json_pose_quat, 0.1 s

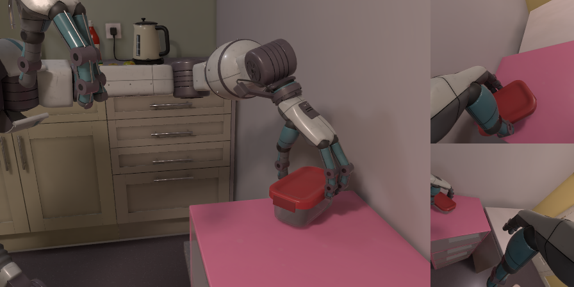R 636 -35 1206, 0 0 -100, 100 0 0, 119, tips 21 -14 152, 30 130 154, 6 130 155. L 854 358 960, 0 0 -100, -99 13 0, 90, tips 21 -4 153, 30 -115 155, 6 -116 154. Camera 1116 -367 1334, -52 77 -37, 83 56 1
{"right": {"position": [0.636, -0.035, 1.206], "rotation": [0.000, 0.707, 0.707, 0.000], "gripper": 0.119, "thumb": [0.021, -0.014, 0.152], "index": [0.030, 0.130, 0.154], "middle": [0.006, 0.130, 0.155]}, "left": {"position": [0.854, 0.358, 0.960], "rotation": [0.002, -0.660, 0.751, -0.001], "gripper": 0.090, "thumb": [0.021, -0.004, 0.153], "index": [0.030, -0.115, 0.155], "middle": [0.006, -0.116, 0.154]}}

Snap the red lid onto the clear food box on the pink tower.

{"right": {"position": [0.635, -0.035, 1.206]}, "left": {"position": [0.854, 0.358, 0.957], "gripper": 0.075, "thumb": [0.022, -0.022, 0.153], "index": [0.030, -0.104, 0.156], "middle": [0.006, -0.110, 0.154]}}
